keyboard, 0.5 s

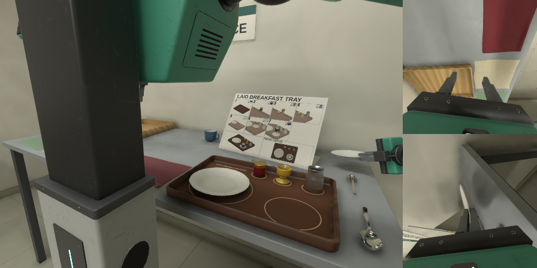R 578 265 702, -15 38 91, 7 93 -37, 4. L -318 92 993, -18 97 18, -71 0 -70, 62. Base. Camera 335, 0 25 97, 100 0 0

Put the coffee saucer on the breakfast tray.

R> a5 r2 s24 x4
